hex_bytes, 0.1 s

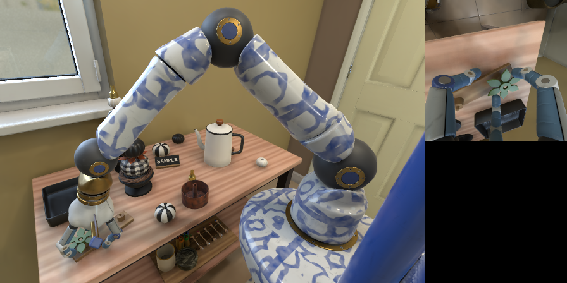R -281 465 337, -28 96 0, -96 -28 1, 63, tips 0 -39 146, 34 20 147, -35 20 146. Base. Camera 1258, 2 47 88, 100 -4 0

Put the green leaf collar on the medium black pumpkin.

805812801800800800A6D800800800800800800800800800800800800
